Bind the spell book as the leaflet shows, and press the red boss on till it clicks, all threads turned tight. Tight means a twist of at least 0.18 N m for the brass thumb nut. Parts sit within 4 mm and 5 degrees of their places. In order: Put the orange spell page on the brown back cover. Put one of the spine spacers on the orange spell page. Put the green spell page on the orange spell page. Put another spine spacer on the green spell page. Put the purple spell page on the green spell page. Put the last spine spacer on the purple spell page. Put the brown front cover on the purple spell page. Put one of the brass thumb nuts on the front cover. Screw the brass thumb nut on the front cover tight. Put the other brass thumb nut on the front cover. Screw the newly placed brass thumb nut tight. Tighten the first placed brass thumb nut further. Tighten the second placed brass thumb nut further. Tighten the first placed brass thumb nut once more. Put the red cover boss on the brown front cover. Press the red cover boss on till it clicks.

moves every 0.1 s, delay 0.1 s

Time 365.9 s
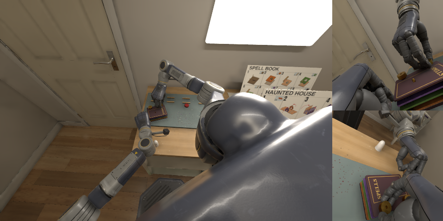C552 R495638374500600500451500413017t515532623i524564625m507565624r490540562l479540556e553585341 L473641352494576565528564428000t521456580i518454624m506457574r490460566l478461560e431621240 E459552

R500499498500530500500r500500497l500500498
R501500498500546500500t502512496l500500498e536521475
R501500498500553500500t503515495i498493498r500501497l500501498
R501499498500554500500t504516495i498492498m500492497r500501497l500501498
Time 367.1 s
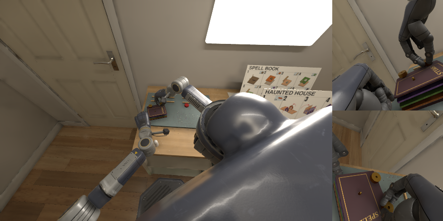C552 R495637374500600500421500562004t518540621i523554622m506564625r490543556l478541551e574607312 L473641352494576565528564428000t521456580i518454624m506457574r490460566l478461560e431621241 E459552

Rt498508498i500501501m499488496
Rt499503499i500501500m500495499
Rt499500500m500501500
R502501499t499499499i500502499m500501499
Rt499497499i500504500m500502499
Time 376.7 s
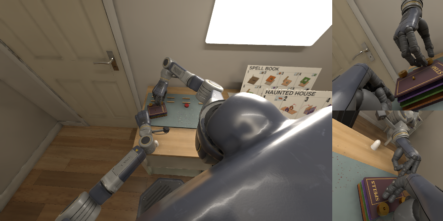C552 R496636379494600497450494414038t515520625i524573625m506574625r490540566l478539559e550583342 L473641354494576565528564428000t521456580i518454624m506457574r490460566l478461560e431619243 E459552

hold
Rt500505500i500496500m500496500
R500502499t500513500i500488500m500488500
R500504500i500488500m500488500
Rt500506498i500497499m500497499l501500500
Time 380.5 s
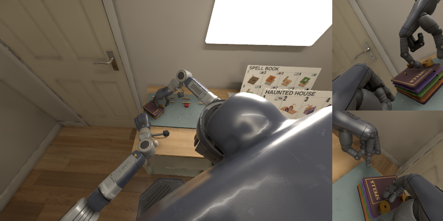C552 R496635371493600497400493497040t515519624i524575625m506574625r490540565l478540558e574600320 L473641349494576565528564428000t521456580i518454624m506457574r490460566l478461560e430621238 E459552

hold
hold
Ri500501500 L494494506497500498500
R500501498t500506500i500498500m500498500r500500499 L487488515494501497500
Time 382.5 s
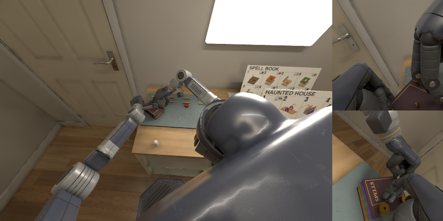C552 R496636371493600497400493497038t515520625i523573625m506574625r490540567l478539559e573601319 L465641377508589544532540414000t521456580i518454624m506457575r490460566l478461560e431603263 E459552

R500502499t500509500i500492500m500491500
R500505499t500513500i500489500m500488500
R500504499t500509500i500491500m500491500
Rt501507498i500497499m500497498r500500499
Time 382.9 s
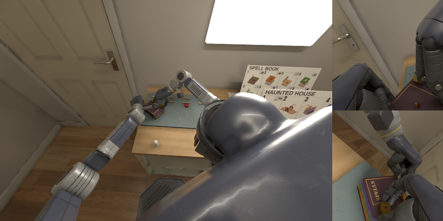C552 R496637371493600497400493497018t515530625i524564625m506564626r490541567l479539559e573601319 L465641377508589544532540414000t521456580i518454624m506457574r490460566l478461560e431603263 E459552

Rt501515495i499493498m500493497r500500497l500501498
Rt502523492i499489497m499489496l501500497
Rt502522492m499489496r500500497l501501497
Rt502519493i498490497r500500497l501501497 L500499497
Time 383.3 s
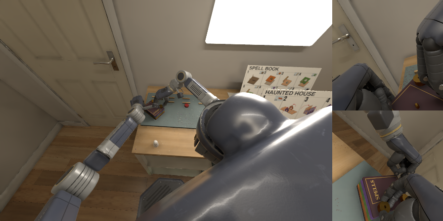C552 R496637371493600497400493497010t515536623i524562625m506561624r490541564l479539557e573601319 L465641377508589544532540414000t521456580i518454624m506457574r490460566l478461560e430603263 E459552

Rt502519493i498489496r500500497 L499499491
Rt502515495m500493498r500500497l500500498 L498499483
Rt502514495i498488497r500500497l500500498 L499499477
Ri497487496r500500497 L502500474
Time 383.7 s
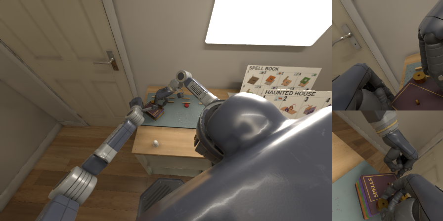C552 R496637371493600497400493497005t515540622i525565626m505554622r490540560l479540554e573601319 L464640371507589544532540414000t521456580i517452624m506456575r490460566l478461560e427607258 E459552

Rt500495502i498497499m501505503r500500506l500499505 L506500473e492512483
R498501499500500500500t501501500i497493498m501503501r500500505l501499505 L511499473
Rt501504500i497491498m501501500r499501501l501500501 L514500474
Rt501503500i499495499r500500497 L509501476
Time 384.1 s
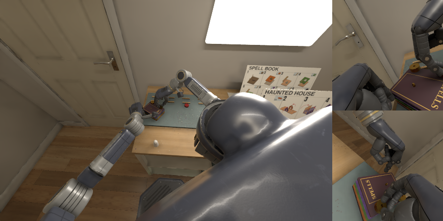C552 R496636372493600497400493497004t515540622i524562625m506557624r490540564l479539558e573601320 L467640361508589544532540414000t521456580i518453624m506457574r490460566l478461560e425612251 E459552

Rt501502500m500499500r500500497 L511500477
Rt501500500i500497499m500500501r500500497l500501498 L512499480
Rt500498500i500498499m500502501l500501498 L508500488
Rt500496501i500499500r500501498
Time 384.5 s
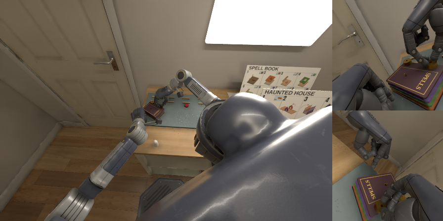C552 R495636372493600497400493497003t516541622i524562625m506556624r490541559l479540554e573601320 L471640352508589544532540414000t521456580i518454624m506457574r490460566l478461560e426616246 E459552

Rm500502501r500501500
Rr500501501l500500501
Rt500499501i499499500m500499500
Rm500499500
Rt500498501
Rt500497501m500501500 L500500500
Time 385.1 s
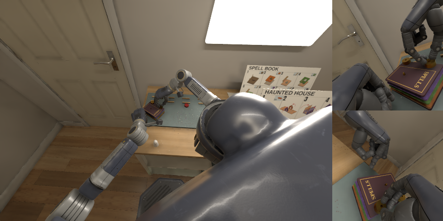C552 R495636372493600497400493497004t515540622i523561625m506558624r490542560l478541555e573601320 L471640353508589544532540414000t521456580i518454624m506457574r490460566l478461560e426616246 E459552

Rt500496502i501500500r500500501
Rt500495502l501499501
Ri500501500m500501500r500499502l501499502
Rr500499502
Rt499493502i500502501m500502501
Rt499487502i500506501m500508501r500500502l500500502
Rt500481502i500511501m500513501
Rt500480502i500513501m500514500r500500502
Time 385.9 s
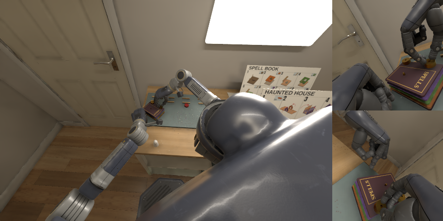C552 R495636372493600497400493497008t515539622i524561625m506563625r490541563l479539557e573601320 L471640353508589544532540414000t521456580i518454624m506457574r490460566l478461560e426616246 E459552

Rt500479502i500515501m500509500r500500502l500500502
Rt500492501i500515502
Rt500498500i501516502
Ri500505500
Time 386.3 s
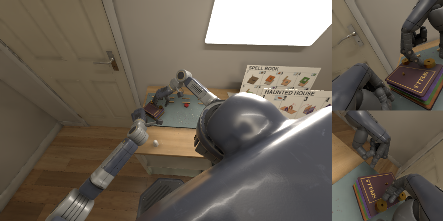C552 R496637372493600496400493497042t515518624i523576625m506574625r490541565l479539559e573601320 L471640352508589544532540414000t521456580i518454624m506457574r490460566l478461560e426616245 E459552

R500498498i500498500
R501497497i500495500
R501494498
R500489499
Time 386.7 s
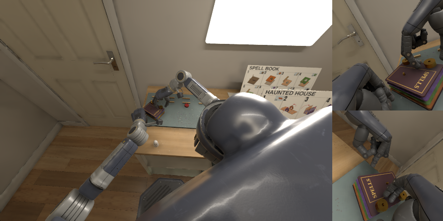C552 R496637371494600497400494497041t515519624i524576626m506574625r490541565l479539560e573601319 L471640352508589544532540414000t521456580i518454624m506457574r490460566l478461560e426616245 E459552

R499489499
R499494499
R500498499
hold
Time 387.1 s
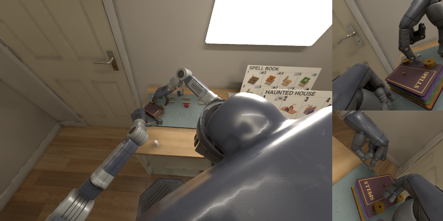C552 R496634371494600497400494497040t515519624i524574626m506574625r490541565l479539560e574600320 L471640352508589544532540414000t521456580i518454624m506457574r490460566l478461560e426616245 E459552

hold
R500500494t500502500i500498500m500498500 L500493499
R499500491501500500500t500509499i500495499m500495499r500500499l500500499 L500486499e496494505
R499503493t500503500i500498500m500498500r500499500l500499500 L500484498e495494506
R500506497t500499500m500501500r500499501 L499486498
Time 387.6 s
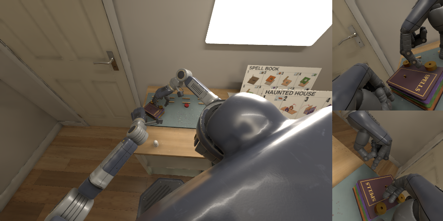C552 R495634369494600498400494497033t515523624i524571625m506571625r490541565l479539559e574601318 L471637352508589544532540414000t521456580i518454624m506457574r490460566l478461560e425615247 E459552

Ri500502500m500502500 L500492499
R500501499i500501500
hold
hold
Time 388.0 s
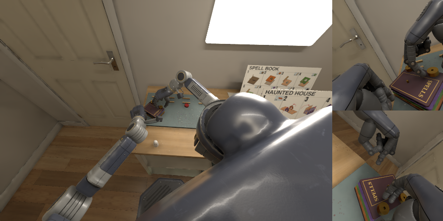C552 R495636369494600498400494497037t515521624i524573625m506573625r491540566l478539560e574602318 L471634352508589544532540414000t521456580i518454624m506457574r490460566l478461560e425614247 E459552

hold
hold
L499499498
hold
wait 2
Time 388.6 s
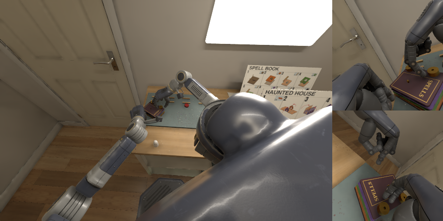C552 R495636369494600498400494497037t515520624i524573625m506573625r491540566l478539560e574602318 L471634352508589544532540414000t521456580i518454624m506457574r490460566l478461560e424614247 E459552

R500502498t500508500i500492500m500492500
R500505498t500502500i500499500m500499500
R500504499t500507499i500497499m500497499r500501498l500501499
Rt500503500i500495500m500495500r499500500l500501500
Ri500496500m500496500
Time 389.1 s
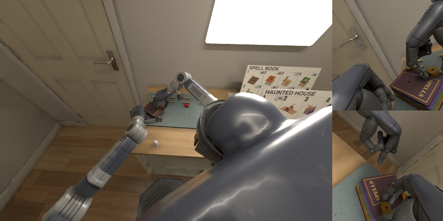C552 R495637369494600497400493497028t515526624i524569625m506569625r490540565l478539559e574602318 L471634352508589544532540414000t521456580i518454624m506457574r490460566l478461560e424614247 E459552

R500499499500499500500t500502501i500497501m500497501r500500501
R500499499501491500500t500503500i500497500m500497500e498493508
R500499499502482501500t500504500
R500499499502476501500t500504499i499497499m500498499r500500499
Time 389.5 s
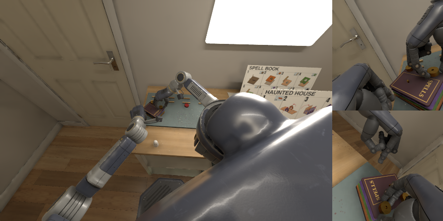C552 R495637370494600498401493487021t515529624i524565626m506565625r490540566l478539560e572600321 L471634352508589544532540414000t521456580i518454624m506457574r490460566l478461560e424614247 E459552

R500499499502473500500t500509497i499495498m500496498r500500497l501500498
R500499499502471500500t501513495i499492497m500495497
R500499499501471501500t500512496m500495498r500500497l501500497e482483524
R500499499501472501500t499512497i499491498m500494499r500500497
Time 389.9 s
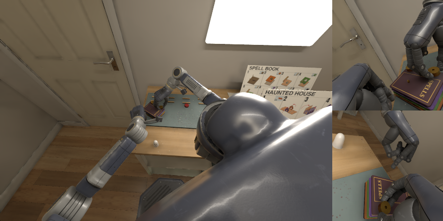C552 R495638370494600498415493448017t517531623i524564625m506563624r490540564l479540558e566594330 L471634352508589544532540414000t521456580i518454624m506457574r490460566l478461560e425614247 E459552

R499498499502475501500t498512497m500495499r500500497l501500498
R499498498502485500500r500500497l500500498
R500499498t497513496r500500497l500500498
hold
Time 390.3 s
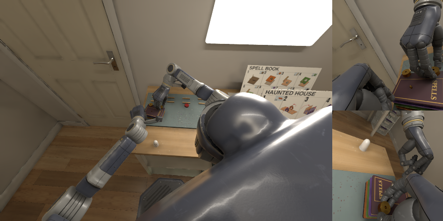C552 R495637369494600498433494426016t517531624i524563625m506562625r490540560l479540555e562591334 L471634352508589544532540414000t521456580i518454624m506457574r490460566l478461560e425614247 E459552

R501499499500500500500r500501497l500501498
R500499499
hold
Rt499508498i499496499m500497499l500500499
